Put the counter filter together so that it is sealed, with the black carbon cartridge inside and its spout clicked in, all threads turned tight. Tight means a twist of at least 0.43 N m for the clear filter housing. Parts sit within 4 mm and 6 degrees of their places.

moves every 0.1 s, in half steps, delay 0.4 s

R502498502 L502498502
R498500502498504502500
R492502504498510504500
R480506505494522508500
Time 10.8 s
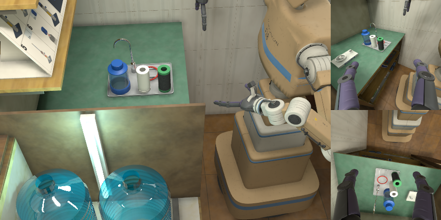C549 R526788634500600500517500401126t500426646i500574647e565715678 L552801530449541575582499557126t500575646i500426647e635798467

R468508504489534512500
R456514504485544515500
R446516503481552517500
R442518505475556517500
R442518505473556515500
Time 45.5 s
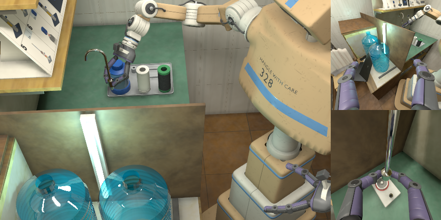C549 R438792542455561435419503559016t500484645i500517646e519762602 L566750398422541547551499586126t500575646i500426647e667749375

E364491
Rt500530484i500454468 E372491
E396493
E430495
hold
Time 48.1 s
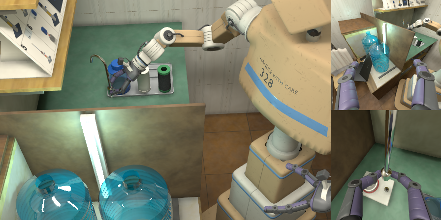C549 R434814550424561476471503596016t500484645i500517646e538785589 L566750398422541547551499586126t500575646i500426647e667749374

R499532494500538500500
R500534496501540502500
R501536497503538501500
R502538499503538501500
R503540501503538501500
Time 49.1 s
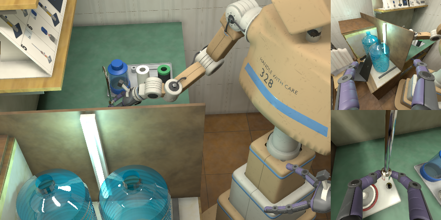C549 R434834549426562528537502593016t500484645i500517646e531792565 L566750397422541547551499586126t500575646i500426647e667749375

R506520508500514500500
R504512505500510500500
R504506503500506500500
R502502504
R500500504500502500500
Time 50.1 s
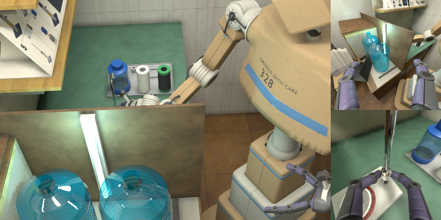C549 R436844551436562546559501581016t500484645i500517646e526791551 L566750397422541547551499586126t500575646i500426647e667749375

hold
hold
hold
R500498504
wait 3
R501500502501498502500
R501502502504498503500
R500506500504498503500
R502508499502498504500
R502510499
R503512501
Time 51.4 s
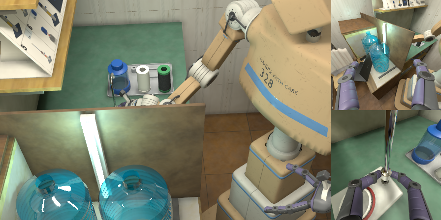C549 R436844551435561546558501581016t500484645i500517646e526791551 L566750397422541547551499586126t500575646i500426647e667749375

R501510502
R501510502
R502510504
R502508504
R502508504
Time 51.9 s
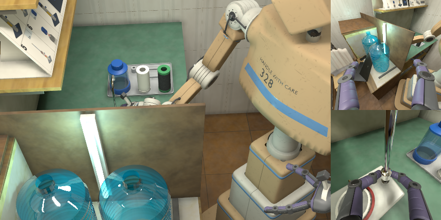C549 R436847551434559546557501582016t500484645i500517646e527791549 L567750397422541547551499586126t500575646i500426647e667749375

R501510502
R501510502
R501508502
R501506502
hold
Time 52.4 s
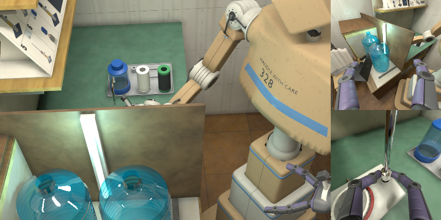C549 R436850551434559546557501582016t500484645i500517646e527791548 L567750397422541547551499586126t500575646i500426647e667749375

hold
hold
R502498504
R502502504
R501504502
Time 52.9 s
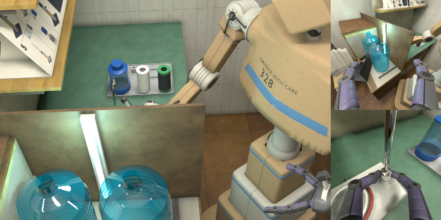C549 R436852551434559546557501582016t500484645i500517646e526791547 L566750397422541547551499586126t500575646i500426647e667749375

R501506502
R502508504
R502512504500500500500
R502516504
R502520504
R502524504t500532482i500456471
R502524504
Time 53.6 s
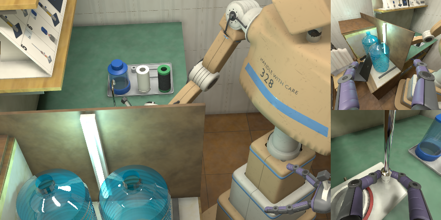C549 R436853551433558546557501582016t500484645i500516645e526791546 L567750397422541547551499586126t500575646i500426647e667749375

hold
hold
hold
hold
R503518505
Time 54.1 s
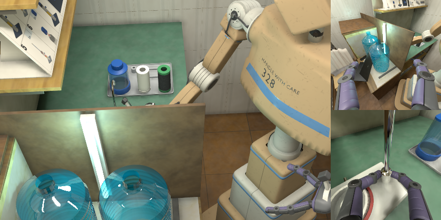C549 R435854551432557546558502582016t500484645i500517645e525790544 L567750397422541547551499586126t500575646i500426647e667749374

R502512504
R502506504
R502498504
R502494504
R502492504
R502490504
hold
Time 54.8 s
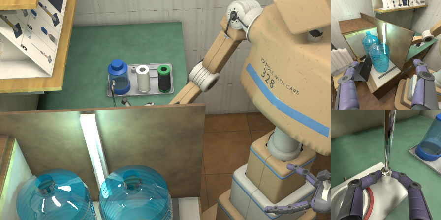C549 R435854551433558546557501582016t500484645i500517645e526791545 L567750397422541547551499586126t500575646i500426647e667749374

hold
hold
hold
R503496501500500500500
hold
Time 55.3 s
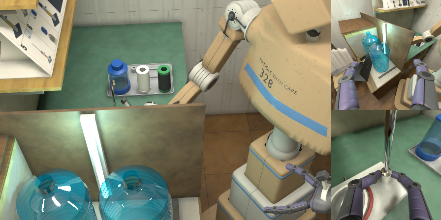C549 R436853551434559546557501582016t500484645i500517646e526791546 L566750397422541547551499586126t500575646i500426647e667749375

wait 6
R501496502t500524489i500466482
Rt500507497i500489496
Rt500499500i500501500
R501498502t500497500i500503500
Rt500495500i500505500
Rt500488500i500512500
Ri500510500
hold
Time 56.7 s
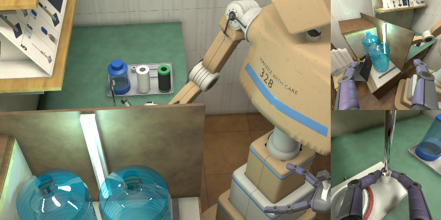C549 R436853551434559546557501582021t500482645i500519646e526791546 L567750397422541547551499586126t500575646i500426647e667749375

Ri500502500
hold
Rt500500501
R502500504
R502502504
